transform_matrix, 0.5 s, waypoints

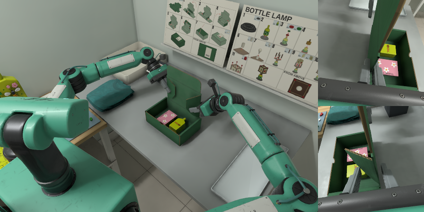R 669 -60 140, 16 77 -62, 98 -21 0, 44. L 713 111 141, -17 -76 -62, -98 22 -1, 6. Base. Camera -18 -377 837, 59 45 -67, 57 -82 -5
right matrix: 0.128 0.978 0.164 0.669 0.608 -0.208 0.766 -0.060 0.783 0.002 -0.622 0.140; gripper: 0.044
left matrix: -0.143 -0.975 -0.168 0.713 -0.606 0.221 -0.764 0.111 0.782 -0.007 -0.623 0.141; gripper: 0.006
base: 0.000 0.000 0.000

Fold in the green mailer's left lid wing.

right matrix: 0.130 0.970 0.207 0.680 0.739 -0.234 0.631 -0.143 0.660 0.070 -0.748 0.215; gripper: 0.024
left matrix: -0.137 -0.977 -0.162 0.712 -0.610 0.212 -0.763 0.110 0.780 -0.006 -0.625 0.141; gripper: 0.000
